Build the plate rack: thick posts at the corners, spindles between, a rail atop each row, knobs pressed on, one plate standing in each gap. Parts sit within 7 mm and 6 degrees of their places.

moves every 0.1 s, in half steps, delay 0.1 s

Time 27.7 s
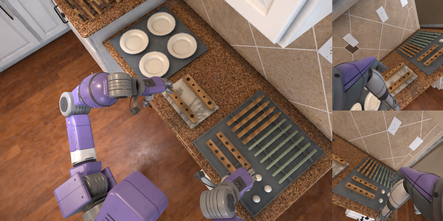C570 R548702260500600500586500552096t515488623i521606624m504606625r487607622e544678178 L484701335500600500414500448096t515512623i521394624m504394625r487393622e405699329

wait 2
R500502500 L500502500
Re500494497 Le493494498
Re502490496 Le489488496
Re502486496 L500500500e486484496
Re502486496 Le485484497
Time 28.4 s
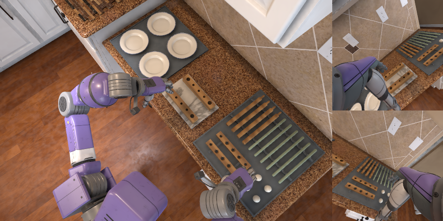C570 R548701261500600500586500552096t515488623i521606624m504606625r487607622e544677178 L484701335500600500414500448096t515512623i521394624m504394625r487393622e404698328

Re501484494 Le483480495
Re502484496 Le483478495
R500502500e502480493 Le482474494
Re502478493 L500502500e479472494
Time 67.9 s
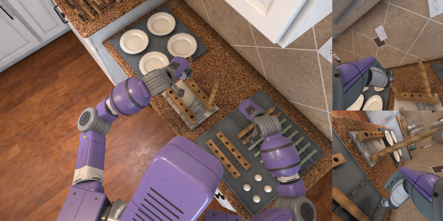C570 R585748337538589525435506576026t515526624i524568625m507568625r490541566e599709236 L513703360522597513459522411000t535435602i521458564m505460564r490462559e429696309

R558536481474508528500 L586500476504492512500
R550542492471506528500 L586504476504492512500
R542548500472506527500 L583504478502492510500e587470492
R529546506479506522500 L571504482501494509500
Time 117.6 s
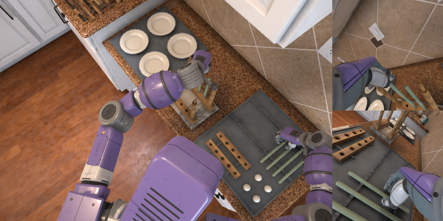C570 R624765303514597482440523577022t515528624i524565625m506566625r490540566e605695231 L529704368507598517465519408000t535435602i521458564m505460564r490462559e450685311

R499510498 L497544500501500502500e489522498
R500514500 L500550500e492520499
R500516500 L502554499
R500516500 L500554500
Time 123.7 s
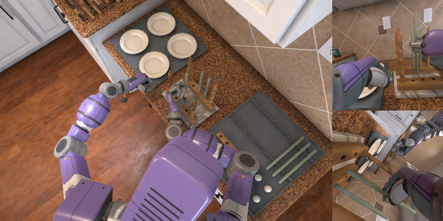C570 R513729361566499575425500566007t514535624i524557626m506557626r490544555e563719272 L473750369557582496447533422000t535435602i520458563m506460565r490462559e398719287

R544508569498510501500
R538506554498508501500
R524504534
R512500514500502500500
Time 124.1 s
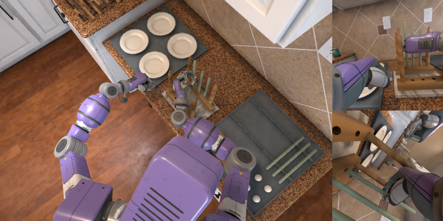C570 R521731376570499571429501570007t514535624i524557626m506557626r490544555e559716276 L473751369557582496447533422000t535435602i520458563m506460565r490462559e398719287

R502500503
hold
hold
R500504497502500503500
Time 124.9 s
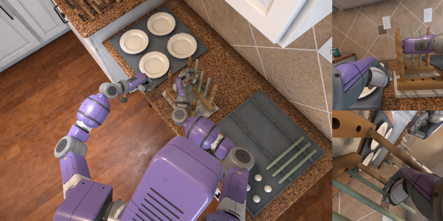C570 R522732377571500570430498571007t514535624i524557626m506557626r490544555e558717275 L473751369557582496447533422000t535435602i520458563m506460565r490462559e398719287

R500512500
hold
R500506500498500501500
hold
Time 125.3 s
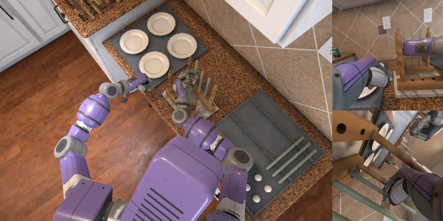C570 R522734377571500570430498571007t514535624i523557626m506557626r490544555e557718275 L473751369557582496447533422000t535435602i520458563m506460565r490462559e398719287

hold
R502502499t501509497i500495498m500496498
Rt500503499i500498499m500499499
Rt500499500i500501500m500501500
R501500502t500499500i499502500m500502500
Rt500499500i499502500m500502500
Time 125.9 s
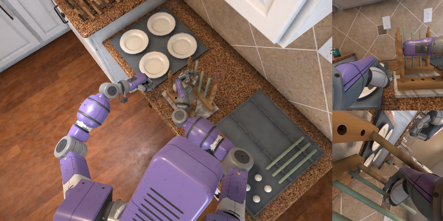C570 R522734377571500570430498571010t513533625i524558626m506558625r490544555e558718275 L473751369557582496447533422000t535435602i520458563m506460565r490462559e398719287

R499498498t501498500i500502500m500503500 L500498500
R488498486t501495500i500506500m500505500r500499502 L500488500
R476496473t501497500m500504500r500498505e502502499 L500476503501498504500
R467498453500494500500i500503500r500497506e511506492 L498460504500496507500
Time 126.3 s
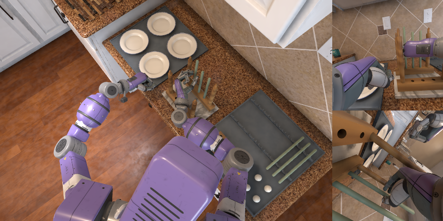C570 R520734375571501570430498571017t514530625i523562626m506563625r490543556e558718275 L473749369557582496447532422000t535435602i520458563m506460565r490462559e397718287

R461500434500490497500r500498507e522512482 L498448504501494509500
R460506418499490496500r500499505e522518475 L498442504501494509500
R462508412498494497500r500500504e513522476 L500442503501494509500
R464506408499504498500r500500502e497528478 L499442506502494510500
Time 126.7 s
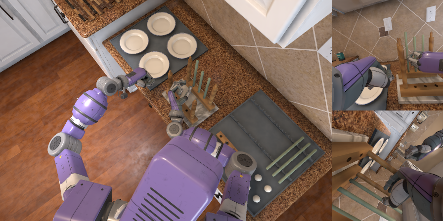C570 R512734361566500575425500566019t514529625i523564626m506564625r490540564e561721272 L472738370551586499448530420000t535435602i520458563m506460565r490462559e394713289

R472504405500512500500e483534480 L499444506502494510500
R487502402500516500500e488534476 L497440507503494508500
R513502403500516500500e504528470 L498442504503494508500
R540500408500512500500e531518461 L501444504502494510500
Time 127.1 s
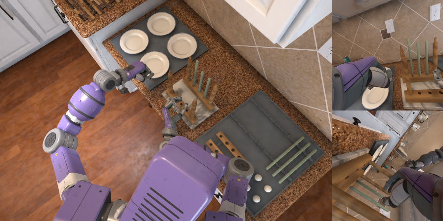C570 R508735340572500570430500572019t514529625i523564626m506564625r490540566e560727267 L471726371546589503450528418000t535435602i520458563m506460565r490462559e393706292

R563502416500508500500t501499500i500502500m500501500e557506453 L505446504502494510500
R578504433495506503500e572496449 L512452504501494509500
R586506449490504510500e578484445 L524458503501492509500
R594508473484506516500e580470446 L536468502501492509500
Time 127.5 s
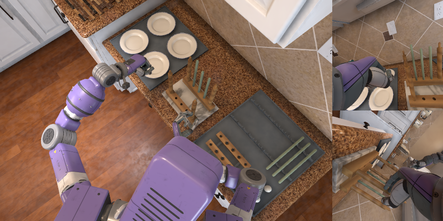C570 R522736324575504566434501575021t515529625i523565626m506565625r490540566e571728258 L473716372539592506452526416000t535435602i520458563m506460565r490462559e394700295

R597512493478506521500e578458450 L546476502502494510500
R603514501473508524500e578446450 L554480504502494510500
R603514503471508525500e574440448 L556482502501494509500
R602514499472506527500e570432443 L556478502503494508500
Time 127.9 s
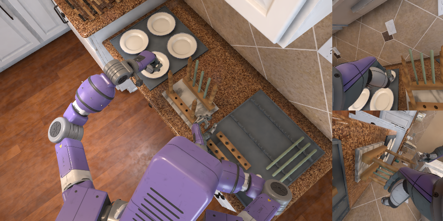C570 R542739322575526561437504577022t515528625i523566626m506565625r490540566e588720246 L482711373532594509455524414000t535435602i520458563m506460565r490462559e401697300

R600516489471506528500 L554482501502494510500
R600514479471506528500 L557482501502494510500e552480525
R597516471472506527500 L557480501502494510500e552476522
R597518468471506525500 L554482501501494509500e554476521
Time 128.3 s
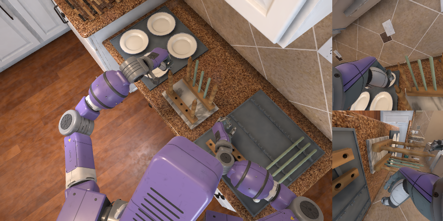C570 R563743318570552549439508579022t515528625i523566626m506565625r490540566e602705233 L494707373525596512457522412000t535435602i520458563m506460565r490462559e411694306

R598518465470506526500 L556484502503494508500
R596516466471508528500 L555488505504492509500
R596516466471508528500 L555492505502492510500
R596518466471506528500 L556498507502494510500
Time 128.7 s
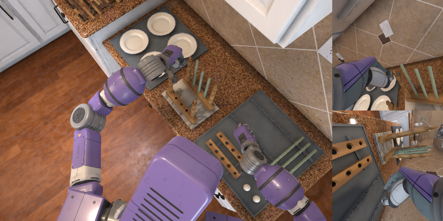C570 R584748311560573532441513580022t515528625i523566626m506565625r490540566e608690217 L505703374518597515460521411000t535435602i520458563m506460565r490462559e424689310

R598518465471506528500 L557502509503494508500
R598518465472508527500 L557504509503494508500
R596518466471506525500 L555504508501494509500
R596520466470506526500 L545504505503496508500
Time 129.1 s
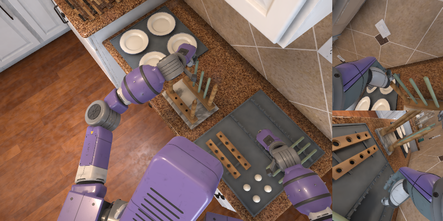C570 R604752302545588513442518579022t515528625i523566626m506565625r490540566e609683209 L517704376511598517463519409000t535435602i520458563m506460565r490462559e438686312

R593522469471506528500 L532504504502496506500
R590528471471506528500 L517500503
R581534480472506527500
R561542496476506522500
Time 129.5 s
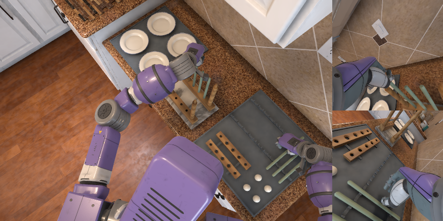C570 R624758295526596491441523577022t515528625i523566626m506565625r490540566e609685213 L523704376506598517465518408000t535435602i520458563m506460565r490462559e447683311

R536546509482504515500e488534577
R519532509489502508500e490520551
hold
hold
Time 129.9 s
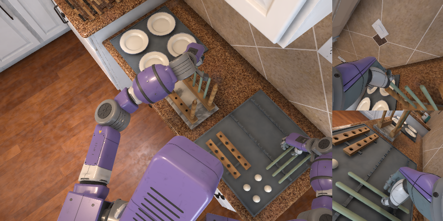C570 R630765296516597480440525576022t515528625i523566626m506565625r490540566e607692227 L523705377507598517464519408000t535435602i520458563m506460565r490462559e447683311

hold
hold
hold
L500502503
hold
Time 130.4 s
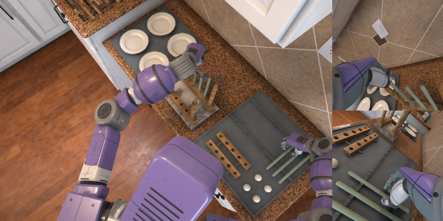C570 R630765296516597480440526576022t515528625i523566626m506565625r490540566e607692227 L523704377507598517464519408000t535435602i520458563m506460565r490462559e447683311

hold
hold
R500504500 L502514499
R500506500 L503530498502500499500
R498510501 L500544497e490520500
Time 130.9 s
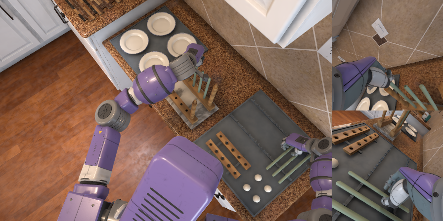C570 R630765296516597480440526576022t515528625i523566626m506565625r490540566e607692227 L523707377507598517464519408000t535435602i520458563m506460565r490462559e447684311

R497514500 L499548498
R499516498 L500552500
R502516499500502503500 L500552500
R500514500 L498560501
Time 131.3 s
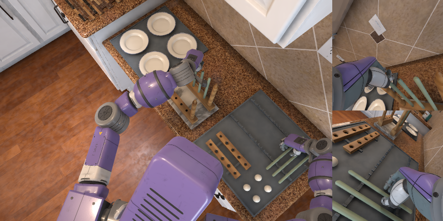C570 R630768295516597480441526576022t515528625i523566626m506565625r490540566e606693227 L523715376507598519464520409000t535435602i520458563m506460564r490462559e445689311

R498514501 L497556502m499499500
R500512500 L498544501
R501510502 L497540500i501501501m499500500
L497542502
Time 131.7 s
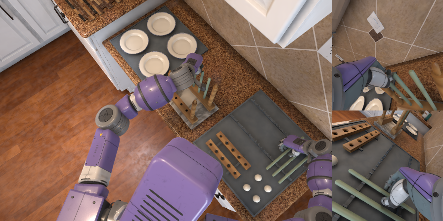C570 R630771295515597480441525577022t515528625i523566626m506565625r490540566e606694228 L523720376509598520464522409000t535435602i520457563m505459563r490462559e445693310

hold
Rt500504500i500495500m500497500
Rt500506500i500493500m500495500 Lm500501501
Ri500493500m500495500
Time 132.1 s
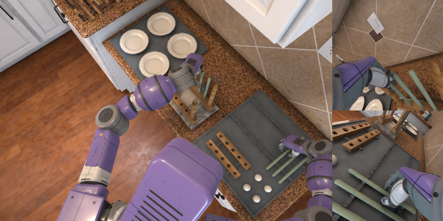C570 R630771295515597480441525577018t515530625i523563626m506564626r490540566e606695229 L524720376509597521464522409000t535435602i521458563m505459563r490462559e445693310

Rt500505500i500493500m500495500
Rt500505500i500493499m500495500
Rt500501500i500498499m500494500
Rt500504498i499495498m500498498 Li500502502
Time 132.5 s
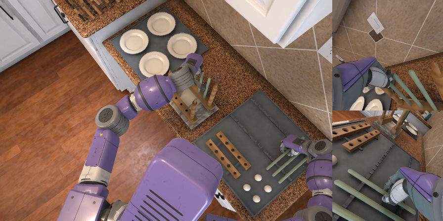C570 R630771295515597480441525577009t515534625i524558627m506559626r490540566e606695229 L524720376509597521464522409000t535435602i521458563m506459563r490462559e445693310

Rt500509497i499494498m500497498r500500498
Rt501513496i499492498m500496497r500500497 L496538501m500501501
R501490502 L496520501
R500476503t501511496i498492497r500500497 L494496502
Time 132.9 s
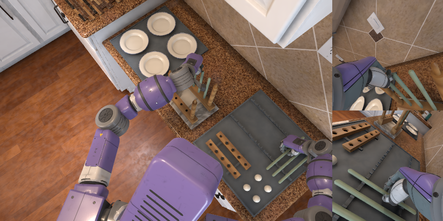C570 R630771295515597480441525577007t515536624i524558626m506558625r490540563e606695228 L523720376509598520464522409000t535435602i521459563m506460564r490462559e445693310

R490460507503498498500r500500497 L488462501496500501500m499501501e492472506
R475452510507498493500m499495498 L476428500498504497500i500500501
R450454513516496484500i499494498r500500497 L444422493499508491500i500499500m500499500
R426464520522494479500 L414446489497510485500
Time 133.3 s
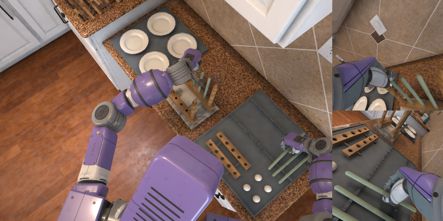C570 R627762297519597484441525577007t515535624i524556626m506558625r490540560e607691224 L520711376510598518463520409000t535435602i521459564m505461565r490462559e442689311

R412470525527494476500 L397474489495510482500i500499499
R409470527527494476500r500501498 L391494491495512482500
R408472526527494476500 L389512492495514482500e382526468
R408472526527494476500 L391526494495514482500
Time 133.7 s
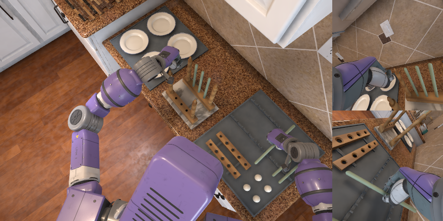C570 R609756303537593503442521579007t515535624i524557626m506558625r490541558e609685214 L499706374523596514458523412000t535435602i521458563m505460564r490462559e421691309

R411474526527492476500t502512497r500501499 L392538496495512482500
R412472528529492475500 L397546497495512482500
R414474527529494475500 L419558496495514482500
R412474528529494475500 L441574495495514482500
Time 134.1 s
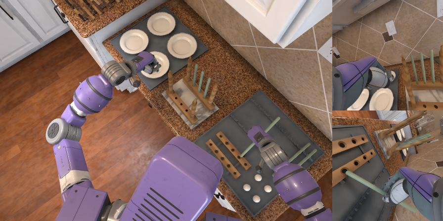C570 R591749309552582523441515579007t515535624i524557626m506558625r490542556e609685213 L477714372537593508453526415000t535435602i521458563m505460564r490462559e399697299

R415474528528494473500e493534546 L467592494495512482500
R415472528528494473500 L487604492495512482500
R415472528529494475500 L500612490496512483500
R416474527527494476500 L504610492496512483500
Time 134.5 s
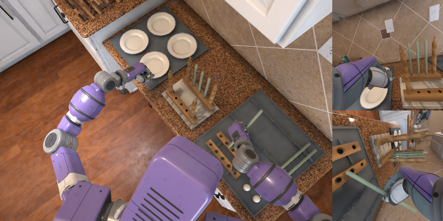C570 R573743315565565540440510579007t515535625i524557626m506558625r490542556e607693222 L472733371549587500449529419000t535435602i521458563m505460564r490462559e393707291

R414476527528494473500 L503594493497510485500e521546485
R416476523528494473500 L502564496499506488500
R410478515528494473500t503512496i498493498r500501499 L502538496499504496500
R411478506528494473500e446558565
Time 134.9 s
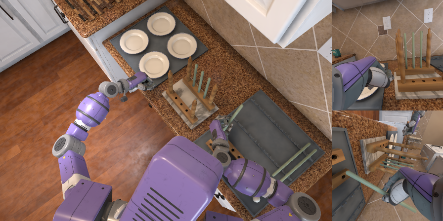C570 R555737321573542554438506578007t515535625i524557626m506558625r490542556e600705236 L473750369557582495447532422000t535435602i521458563m505460564r490462559e397717288

R412480496528494473500e442554560
R413482491528494473500e439552553
R408484491527494476500e429554552
R411484499524496478500e424546551
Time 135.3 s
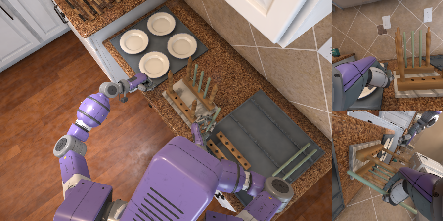C570 R536731320576516564435502576007t516535624i524557626m506558625r490543555e588718249 L473751369557582495447532422000t535435602i521458563m505460564r490462559e397718288

R411490516517500483500e417538556
R414494534511504488500e409528559
R414496551505506494500e401520560
R419498562503508498500e402512555
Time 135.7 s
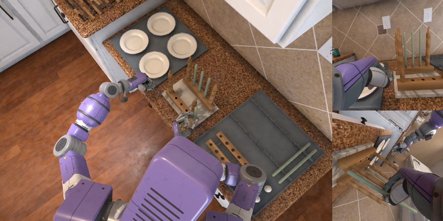C570 R518729325577500564436501577007t516535624i524557626m506558625r490543555e571726261 L473751369557582495447532422000t535435602i521458563m505460564r490462559e397718288

R434502566500510500500e410504546
R459506560498512501500
R494508553498514501500
R522510545500514500500
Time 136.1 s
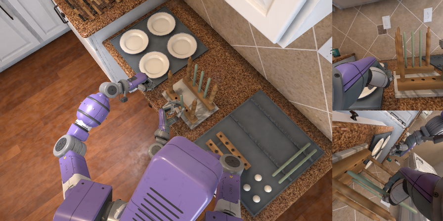C570 R506729338583500556444500583007t516535624i524557626m506558625r490543555e552727270 L473751369557582495447532422000t535435602i521458563m505460564r490462559e397718288

R533508533500510500500
R532506521500508500500
R520504511
hold
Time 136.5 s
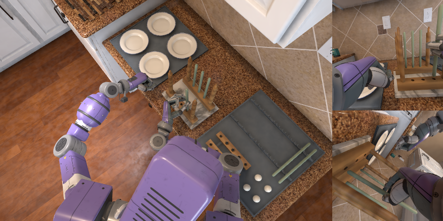C570 R512731344587499550450500587007t516535624i524557626m506558625r490543555e551727271 L473751369557582495447532422000t535435602i521458563m505460564r490462559e397718288

hold
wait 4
L499498498
hold
L500500500
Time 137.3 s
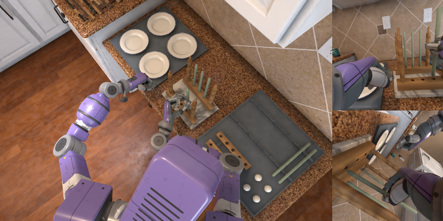C570 R513731344587499550450500587007t516535624i524557626m506558625r490543555e551727271 L473750369557582495447532422000t535435602i521458563m505460564r490462559e397718288

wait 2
R499504498499502506500
R498508497498502511500
R498506497499500508500
R498502501
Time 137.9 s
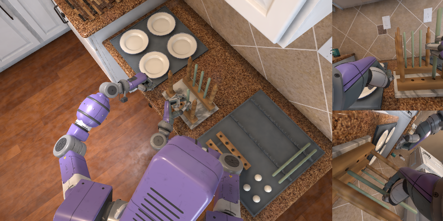C570 R513732344587503549451499587007t516535624i524557626m506558625r490543555e551727271 L473751369557582495447532422000t535435602i521458563m505460564r490462559e397718288

R500506500
R500510500
R500512500
R500512500
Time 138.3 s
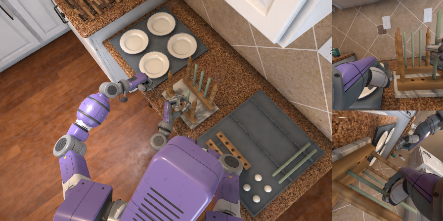C570 R512733343587504549451499587007t516535624i524557626m506558625r490543555e551728270 L473751369557582495447532422000t535435602i521458563m505460564r490462559e397718288

hold
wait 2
R500502500t501506498i499496498m500498499
R500500500t501500500i500500501m500499500
Rt500499500i500501500m500501500
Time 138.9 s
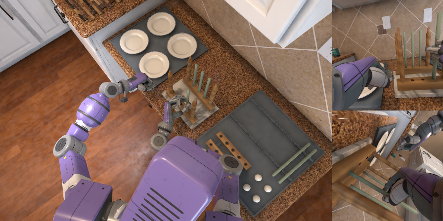C570 R512734343587504549451498587007t515535624i523557626m506558625r490543555e550728270 L473751369557582495447532422000t535435602i521458563m505460564r490462559e397718288

Rt500499500i500502500m500502500
Rt500498500i500502499m500503500
R497500500t500498500i500503500m500503500 L500498500
R487498492t500496500i500506500m500504500r500498504e492496506 L498488501501498502500
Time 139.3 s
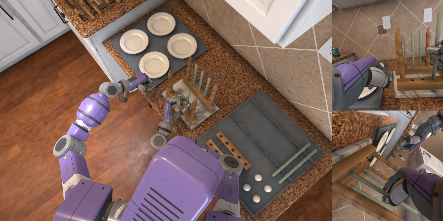C570 R512734343587504549451499587012t515533625i523559626m506560625r490543555e550728270 L473751369557582495447532422000t535435602i521458563m505460564r490462559e397718288

R471496484500498500500t500498500r500497506 L498476501501498504500
R462500473502490496500i500503499r500498508 L500460503502496506500
R464508462501482492500i500500499 L498450504501494509500
R500508448503480493500r500500504 L498442504501494509500
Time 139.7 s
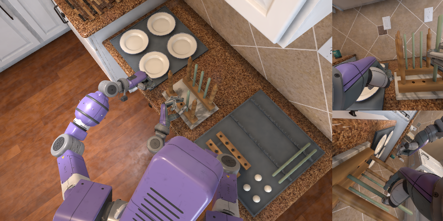C570 R507734340585503552448499585019t515530625i523564626m506564625r490540561e548729270 L472746369555584497447531421000t535435602i521458563m505460564r490462559e395715289

R542506438500484497500 L498442504501494509500
R573504434499488498500r500500502e598492455 L501444504501494509500
R586502435498490501500t500498500i500501500m500502500e606482450 L499442506502494510500
R594502446496494505500e606474442 L498442504502494510500
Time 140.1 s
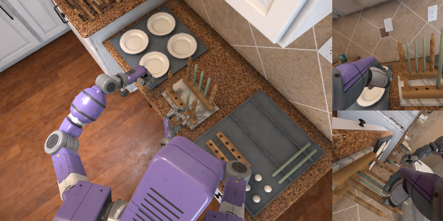C570 R513735329578500562438501578019t515530625i523564625m506564625r490540565e562729263 L472734370549587500449529419000t535435602i521458563m505460564r490462559e393708291

R596508462490498510500e597468439 L500446503501494509500
R602510485482502515500i500501500e592456440 L499442506503492508500
R605514500476504522500e585448443 L502446503502492510500
R603516508473506524500e577440446 L508452497502494510500
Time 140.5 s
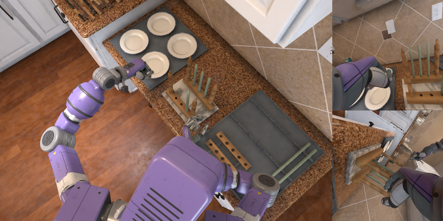C570 R533737320576511564435502576022t514528625i523565625m506566625r490541566e583722251 L471722371543590504451527417000t535435602i521458563m505460564r490462559e392702293

R604518505471508525500e570436443 L518458490501494509500
R600516493472508527500e563432436 L529468482501494509500
R601514480472508527500e560428426 L539476475501494509500
R599514467471506525500e553424419 L545480471503494508500
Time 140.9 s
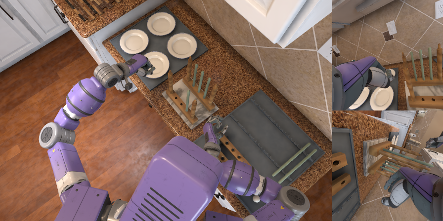C570 R555742320574537556438506578022t515528625i523565625m506566625r490541566e598709239 L474713370536593507454525415000t535435602i521458563m505460564r490462559e394697296

R598516463470506526500e542422417 L545482471502494510500
R600516459470508526500 L547480469502494510500
R600516459470508526500 L547478469501494509500
R599516457470508526500 L547482469501494509500
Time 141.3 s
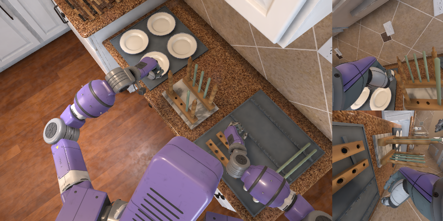C570 R575746312568560542440511580022t515528625i523565625m506566625r490541566e607693221 L484709364529595511456523413000t535435602i521458563m505460564r490462559e399695300

R598516458472508527500 L545482471502494510500
R599516460472508527500 L547482469502494510500e538480522
R599518460471506528500 L547484469501494509500
R599516460471508528500 L547486469501494509500
